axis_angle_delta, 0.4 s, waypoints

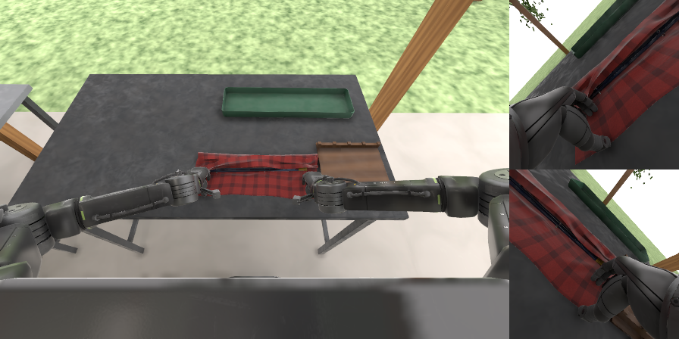R 427 -172 17, 0 0 -100, 100 0 0, 46, tips 13 10 104, 17 69 105, 4 68 105, -11 69 102, -23 71 92. L 446 164 13, 0 0 -100, -100 0 0, 46, tips 12 -10 105, 18 -68 105, 3 -69 105, -11 -69 102, -23 -71 92. Base. Head 0 59. Camera 121 0 664, 51 0 -86, 0 -100 0

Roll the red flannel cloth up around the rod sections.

right position: 0.8 0.0 -0.5; rotation: 0.12 0.77 -0.62 0.1; gripper: 4.6; thumb: 0.0 0.0 0.0; index: 0.0 0.0 0.0; middle: 0.0 0.0 0.0; ring: 0.0 0.0 0.0; little: 0.0 0.0 0.0
left position: 0.0 0.0 -0.1; rotation: -0.39 0.92 0.00 0.1; gripper: 4.6; thumb: 0.0 0.0 0.0; index: 0.0 -0.1 0.0; middle: 0.0 -0.1 0.0; ring: 0.0 0.0 0.0; little: 0.0 0.0 0.0
base: 0.0 0.0 0.0
